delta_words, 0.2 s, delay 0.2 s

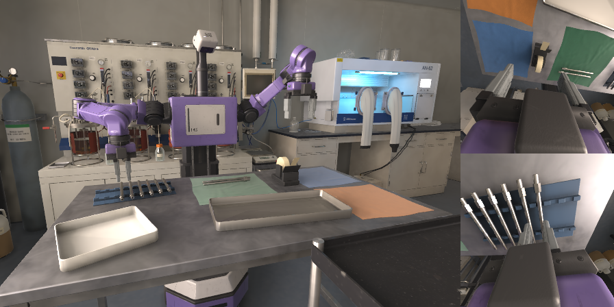R -385 263 865, 0 100 0, -90 0 -43, 24. L 267 49 972, 0 100 0, -96 0 -29, 94. Base. Camera 330, 0 20 98, 100 0 0

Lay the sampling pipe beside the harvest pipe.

R left 9 down 35 near 3 cw 2 L right 0 B500500500
